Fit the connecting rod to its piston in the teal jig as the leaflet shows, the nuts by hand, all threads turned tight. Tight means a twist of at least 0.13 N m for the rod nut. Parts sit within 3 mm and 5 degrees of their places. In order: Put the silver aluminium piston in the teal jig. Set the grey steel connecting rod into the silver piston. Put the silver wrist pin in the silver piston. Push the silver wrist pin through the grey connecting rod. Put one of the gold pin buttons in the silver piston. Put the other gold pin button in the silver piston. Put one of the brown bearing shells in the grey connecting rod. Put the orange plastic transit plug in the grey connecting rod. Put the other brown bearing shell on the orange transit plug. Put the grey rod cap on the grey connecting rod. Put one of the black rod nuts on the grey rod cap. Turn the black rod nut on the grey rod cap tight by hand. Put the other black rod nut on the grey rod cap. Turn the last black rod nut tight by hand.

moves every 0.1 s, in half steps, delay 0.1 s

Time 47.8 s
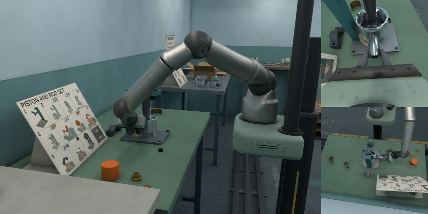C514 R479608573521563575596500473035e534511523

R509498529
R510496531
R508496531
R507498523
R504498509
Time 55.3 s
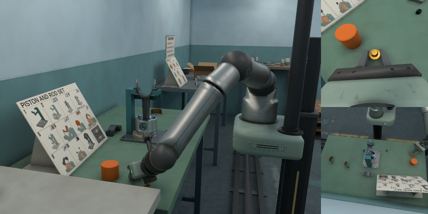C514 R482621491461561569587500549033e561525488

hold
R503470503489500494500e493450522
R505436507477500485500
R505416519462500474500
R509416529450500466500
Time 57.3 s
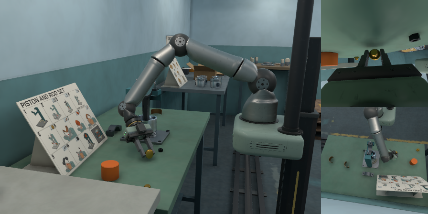C514 R492619529543564437582500557034e524513587

R500506500500500500522
hold
hold
hold
R500500500503500503500
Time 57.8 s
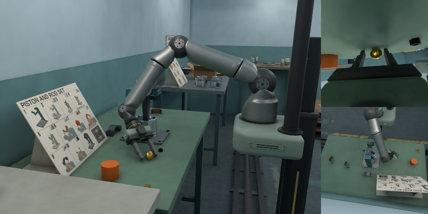C514 R492621529543564437582500557056e523515587

R500498500518500512500
R502494499532500522500
R503494497543500528500
R501496497552500534500
R503496497552498535500
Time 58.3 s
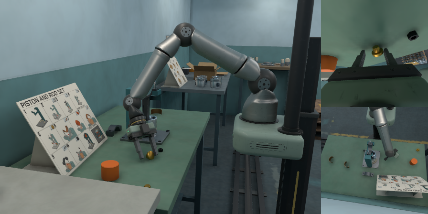C514 R492620529530585457582500557056e528502577

R503494497552498535500
R503496497553500537500e558450372
R504498494552500535500e561468369
R502498495545500532500
R500498496535500525500
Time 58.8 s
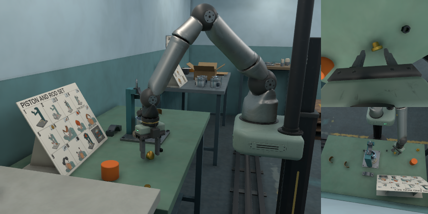C514 R493619528497600504582500557056e542486545

R501498497520500514500
hold
R499502503503500501500
hold
hold
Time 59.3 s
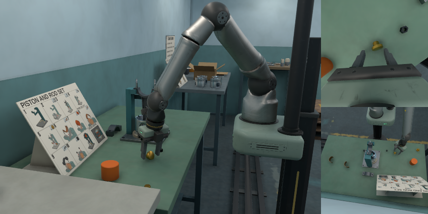C514 R493619528488598516582500557056e550486529

R506476500500490500500
R513456499500478500495
R517462506502466499500
R517482511502460499500
R511492506500472500500
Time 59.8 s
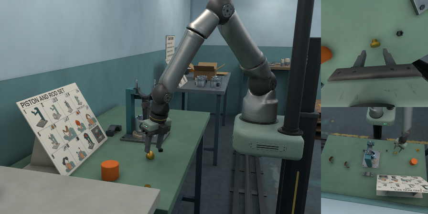C514 R496612528486598515572500570051e554481533

hold
hold
hold
hold
hold
R497518503
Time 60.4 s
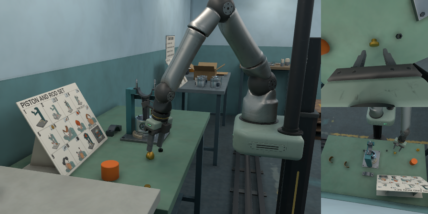C514 R497611529484598513563500578051e555479535

R494536507502500499500
R492540507
R495534504
R497520503
R498506501
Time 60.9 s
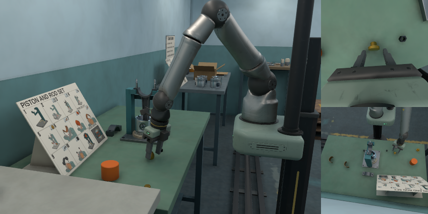C514 R496620530484598514563499578051e550484532

hold
R500500500500500500460
R500500500500500500460
R500500500500500500464
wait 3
R497470510504510499500
